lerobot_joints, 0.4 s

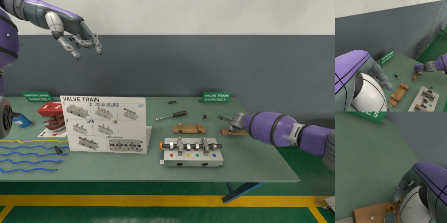R joints 79 50 -98 73 34 -55 96, 554 -397 12, 3 -3 -100, 73 -69 5, 11, tips 17 29 106, 17 66 108, 7 43 74, -10 41 66. L joints 90 41 -20 73 102 -111 13, 462 224 488, -40 -49 -77, -77 64 0, 25, tips 15 -19 125, 15 -75 125, 6 -43 74, -10 -40 66. Torso joints 514. Base. Head 0 42. Camera 117 0 576, 74 0 -67, 0 -100 0
{"right_j1.pos": 78.6, "right_j2.pos": 49.8, "right_j3.pos": -97.6, "right_j4.pos": 72.7, "right_j5.pos": 34.3, "right_j6.pos": -54.9, "right_j7.pos": 96.0, "right_grip.pos": 11, "right_thumb_x.pos": 17.1, "right_thumb_y.pos": 28.6, "right_thumb_z.pos": 106.3, "right_index_x.pos": 17.5, "right_index_y.pos": 65.6, "right_index_z.pos": 107.9, "right_middle_x.pos": 6.6, "right_middle_y.pos": 43.4, "right_middle_z.pos": 73.9, "right_ring_x.pos": -9.9, "right_ring_y.pos": 40.6, "right_ring_z.pos": 65.8, "left_j1.pos": 90.3, "left_j2.pos": 40.7, "left_j3.pos": -19.9, "left_j4.pos": 72.7, "left_j5.pos": 102.3, "left_j6.pos": -110.6, "left_j7.pos": 12.9, "left_grip.pos": 26, "left_thumb_x.pos": 14.9, "left_thumb_y.pos": -19.0, "left_thumb_z.pos": 124.9, "left_index_x.pos": 14.7, "left_index_y.pos": -74.7, "left_index_z.pos": 125.5, "left_middle_x.pos": 6.4, "left_middle_y.pos": -43.3, "left_middle_z.pos": 74.4, "left_ring_x.pos": -9.9, "left_ring_y.pos": -40.2, "left_ring_z.pos": 65.8, "t1.pos": 513.7, "forward.pos": 0.0, "left.pos": 0.0, "turn_left.pos": 0.0, "pan.pos": -0.1, "tilt.pos": 42.3}

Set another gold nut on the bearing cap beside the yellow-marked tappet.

{"right_j1.pos": 78.1, "right_j2.pos": 49.4, "right_j3.pos": -97.6, "right_j4.pos": 72.0, "right_j5.pos": 34.0, "right_j6.pos": -54.5, "right_j7.pos": 96.2, "right_grip.pos": 8, "right_thumb_x.pos": 17.1, "right_thumb_y.pos": 32.1, "right_thumb_z.pos": 106.3, "right_index_x.pos": 17.5, "right_index_y.pos": 62.1, "right_index_z.pos": 108.0, "right_middle_x.pos": 6.6, "right_middle_y.pos": 43.9, "right_middle_z.pos": 73.2, "right_ring_x.pos": -9.9, "right_ring_y.pos": 40.5, "right_ring_z.pos": 65.4, "left_j1.pos": 90.3, "left_j2.pos": 40.7, "left_j3.pos": -19.9, "left_j4.pos": 72.7, "left_j5.pos": 102.3, "left_j6.pos": -110.6, "left_j7.pos": 12.9, "left_grip.pos": 26, "left_thumb_x.pos": 15.0, "left_thumb_y.pos": -19.0, "left_thumb_z.pos": 124.9, "left_index_x.pos": 14.6, "left_index_y.pos": -74.5, "left_index_z.pos": 125.4, "left_middle_x.pos": 6.3, "left_middle_y.pos": -43.4, "left_middle_z.pos": 74.6, "left_ring_x.pos": -9.9, "left_ring_y.pos": -40.2, "left_ring_z.pos": 65.8, "t1.pos": 513.7, "forward.pos": 0.0, "left.pos": -0.2, "turn_left.pos": 0.0, "pan.pos": -0.1, "tilt.pos": 42.3}
